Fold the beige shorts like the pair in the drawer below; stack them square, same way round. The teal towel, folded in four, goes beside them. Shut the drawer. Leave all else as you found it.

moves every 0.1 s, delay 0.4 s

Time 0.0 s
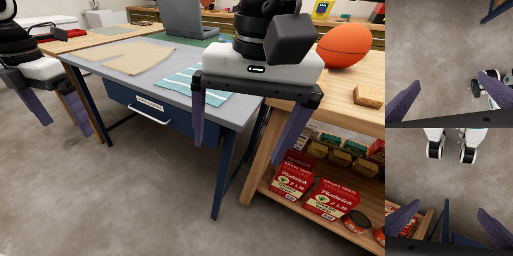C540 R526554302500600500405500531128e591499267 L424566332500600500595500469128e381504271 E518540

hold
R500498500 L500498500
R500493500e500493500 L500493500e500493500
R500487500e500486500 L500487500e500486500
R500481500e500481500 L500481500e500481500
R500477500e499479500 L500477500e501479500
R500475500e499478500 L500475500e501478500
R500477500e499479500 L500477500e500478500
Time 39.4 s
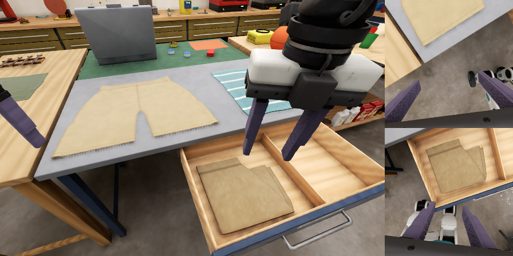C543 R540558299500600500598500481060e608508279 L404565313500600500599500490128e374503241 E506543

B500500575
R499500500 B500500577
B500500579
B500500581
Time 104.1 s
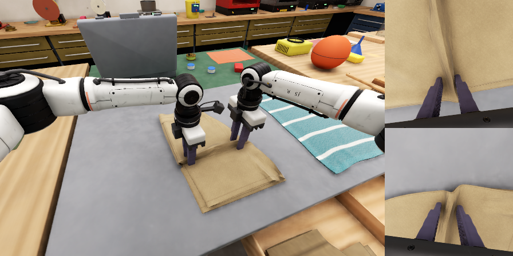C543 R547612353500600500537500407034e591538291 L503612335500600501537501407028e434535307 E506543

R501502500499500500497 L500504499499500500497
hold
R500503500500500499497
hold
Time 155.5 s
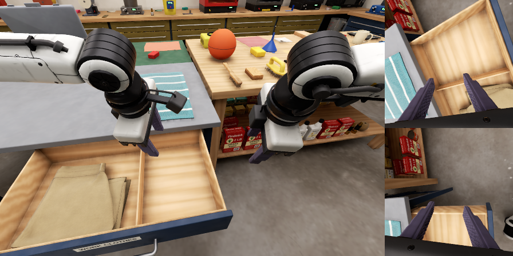C543 R546580321504594533490533406064e615515275 L481580327504594534491534406064e404512293 E506543

B500500532
B500500526
B500500520
R501500499 B500500514
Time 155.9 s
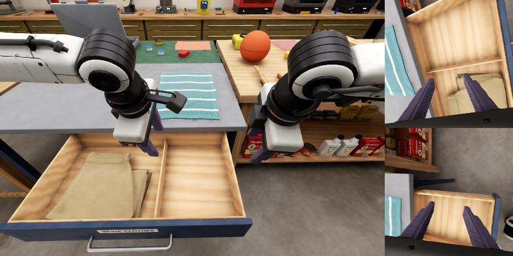C543 R546580321504594533490533406064e615515275 L481580327504594534491534406064e405512293 E506543

L501500500 B500500508
hold
hold
hold
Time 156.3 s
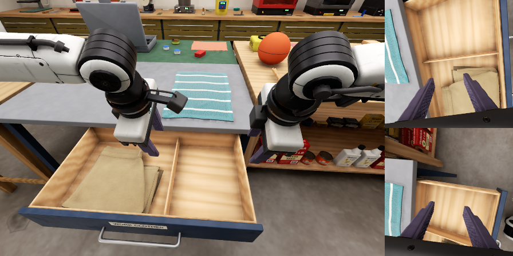C543 R546580321504594533490533406064e615515274 L481580327504594534491534406064e405512293 E506543

B508500501
B522500501
B537500500
B547500500
B552500501
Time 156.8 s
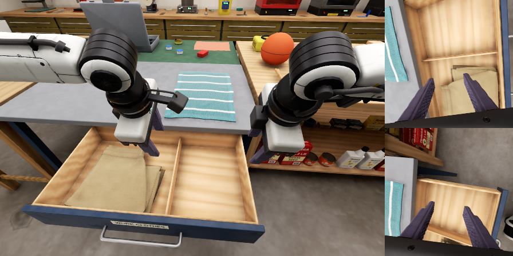C543 R546580321504594533490534406064e615515276 L481580327503594534491534407064e405512294 E506543

B551500501
B544500500
B532500500
B516500500
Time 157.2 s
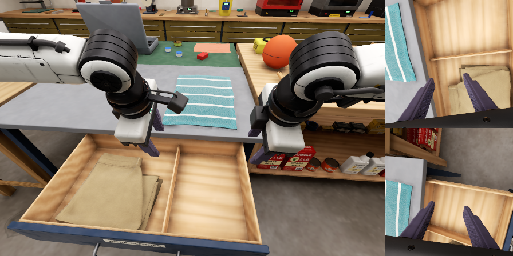C543 R546580321504594533490534406064e615515277 L481580327503594534491534407064e405512296 E506543

hold
hold
hold
hold
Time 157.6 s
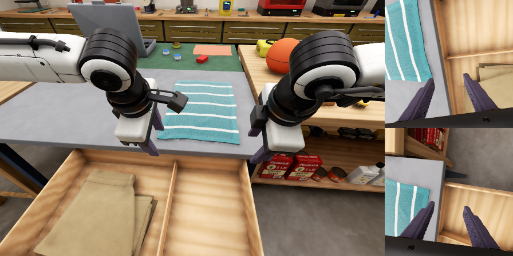C543 R546580320504594533490533406064e615515274 L481580327503594534491534406064e405512293 E506543

hold
hold
R500500503 L500500503
R501504521503500500500 L501504521503500500500
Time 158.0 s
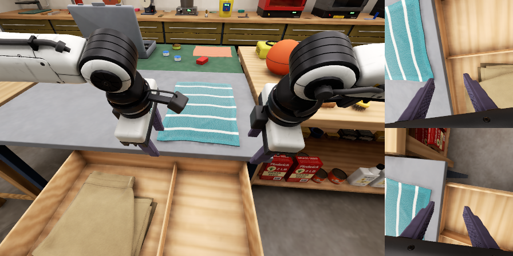C543 R546580321504594533490534406064e615515274 L481580327503594534491534406064e405512293 E506543

R502508539505500500500 L502508539505500500500
R502510547506500499500 L503509547506500499500
R502509548507500499500 L503508548507500499500
R502508547507499499500e489506510 L502508547507500499500e510506507
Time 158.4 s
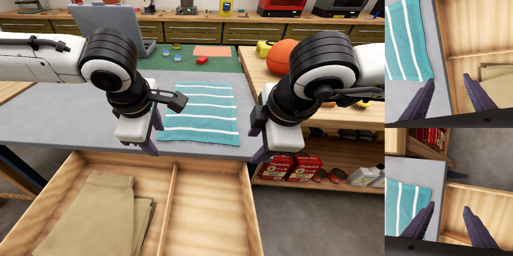C543 R546580323504594534490534407064e615516275 L482580329503594535491535407064e406513294 E506543

R502508548507499500500e488505510 L502508547507500499500e511506507
R502508548507500500500 L503508548507500499500e512508508
R502508548507500499500 L503509547507500499500
R502508548507500499500 L503507548507500499500
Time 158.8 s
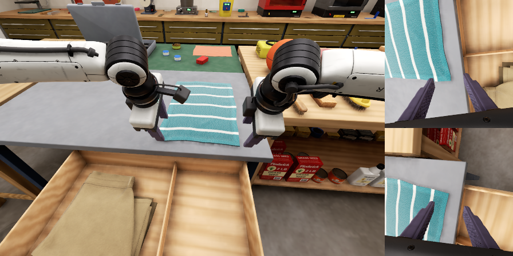C543 R547584343505591542491542410064e610520280 L483584349504590543492543410064e410517297 E506543

R502508548508500500500 L502507548507500499500
R502508547508499500500 L503508547507501499500
R502508547507499500500 L503508547507501499500e521510509
R501507548507500500500 L503507548507500499500
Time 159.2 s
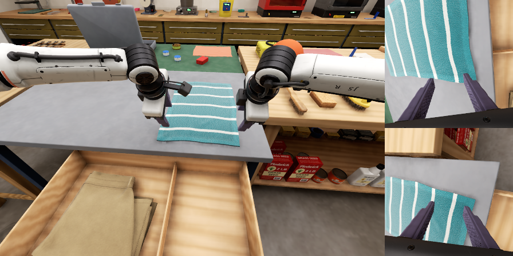C543 R548588364506586550492551414064e603524285 L484589370505586551492551415064e416522301 E506543

R501507548507500499500 L503507548507500499500
R501508548507500499500 L503507547507500500500
R502509545507500500500 L503508544507500500500
R501513530505500500500 L503513530505500499500
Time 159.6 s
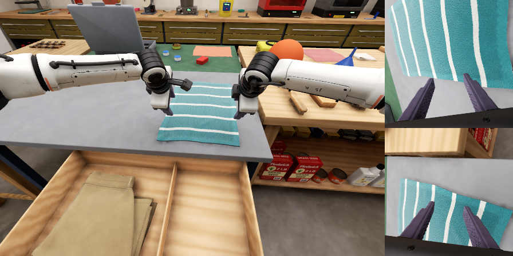C543 R550592385506581559492559419064e594530290 L485592391506581559492559420064e425527305 E506543

R500517514 L502518515
R500519507 L501519509
R501519506 L501518507
R500513504 L501512504
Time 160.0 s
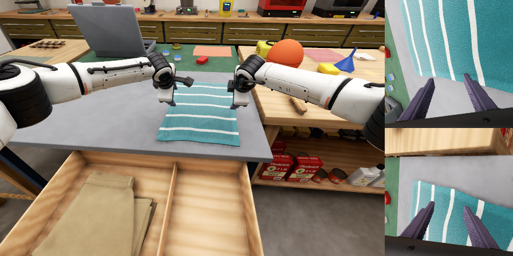C543 R551596404507575565493566425064e579537294 L486596410506575565493566425064e437535307 E506543

hold
hold
hold
R500502500 L500502501
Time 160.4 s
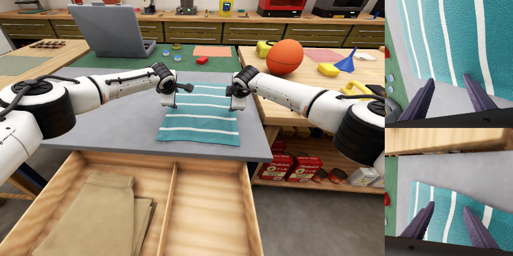C543 R551604408507575566493566426064e575542294 L486604414506575566493567426064e442540307 E506543

R500505500 L500505501
R500507501 L501506500
R500506501 L501506499
hold
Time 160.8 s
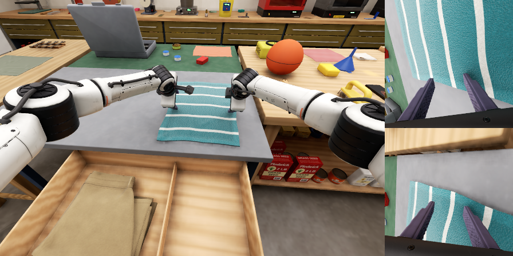C543 R551605408507574566493567426064e575542295 L486605414506574567493567426064e442540308 E506543

hold
R499505495498500500500 L500506495497500501500
R499505490495500501500 L500506490494500501500
R499506486493500501500 L499506485492500501500
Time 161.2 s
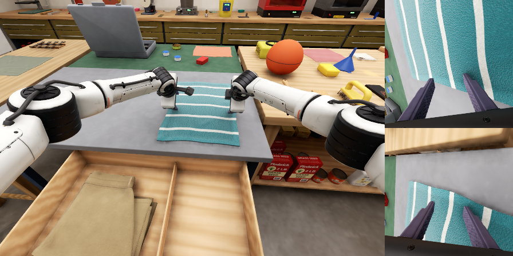C543 R551606408507574567493567426063e574543295 L486606415506574567493567426064e443541308 E506543

R498506484491499501500 L498507483492500501500e496493501
R498506482490499501500 L497507482491500501500
R499507480489500501500 L497507480489500501500
R498507478489500501500 L498508477488500501500
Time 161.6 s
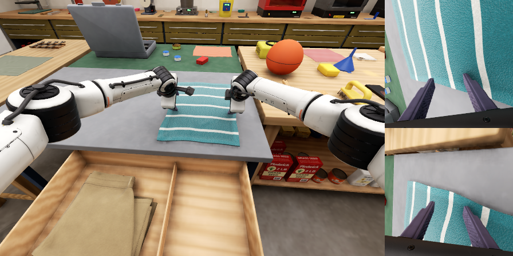C543 R551606406506577563492564423063e576542295 L486606412506577563493563423064e442540308 E506543

R498507476488500501500 L498508476488500501500
R498507475487500501500 L497508475487500502500
R497508475487500501500 L497508474487500502500
R497508474487500501500 L498508474487500501500
